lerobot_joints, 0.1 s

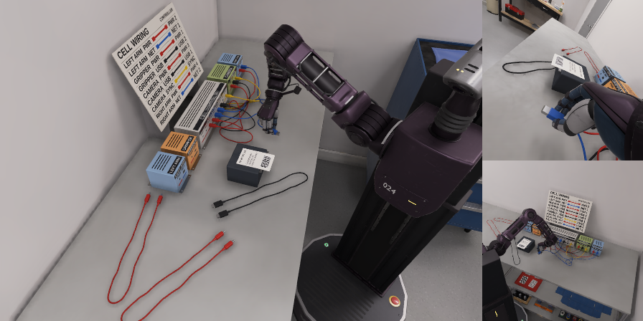R joints 158 56 79 103 -119 -77 -157, 75 -489 70, -4 19 -98, 98 20 0, 10, tips 12 27 104, 20 50 106, 6 51 105, -8 35 47, -18 35 43. Torso joints 633. Base. Camera 743 69 831, -46 -50 -73, -74 68 0
{"j1.pos": 157.7, "j2.pos": 55.7, "j3.pos": 79.0, "j4.pos": 103.0, "j5.pos": -119.3, "j6.pos": -76.9, "j7.pos": -156.6, "grip.pos": 13, "thumb_x.pos": 12.2, "thumb_y.pos": 27.1, "thumb_z.pos": 104.3, "index_x.pos": 20.2, "index_y.pos": 49.7, "index_z.pos": 105.6, "middle_x.pos": 5.5, "middle_y.pos": 50.6, "middle_z.pos": 105.0, "ring_x.pos": -8.0, "ring_y.pos": 35.3, "ring_z.pos": 47.4, "little_x.pos": -18.0, "little_y.pos": 34.5, "little_z.pos": 42.9, "t1.pos": 633.1, "forward.pos": 0.0, "left.pos": 0.0, "turn_left.pos": 0.0}

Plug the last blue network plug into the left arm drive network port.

{"j1.pos": 157.7, "j2.pos": 55.4, "j3.pos": 79.0, "j4.pos": 103.3, "j5.pos": -118.3, "j6.pos": -76.7, "j7.pos": -155.4, "grip.pos": 0, "thumb_x.pos": 14.4, "thumb_y.pos": 40.5, "thumb_z.pos": 99.8, "index_x.pos": 19.2, "index_y.pos": 41.9, "index_z.pos": 102.5, "middle_x.pos": 5.0, "middle_y.pos": 43.9, "middle_z.pos": 102.0, "ring_x.pos": -8.2, "ring_y.pos": 34.5, "ring_z.pos": 48.1, "little_x.pos": -17.7, "little_y.pos": 34.6, "little_z.pos": 42.9, "t1.pos": 633.1, "forward.pos": 0.0, "left.pos": 0.0, "turn_left.pos": 0.0}
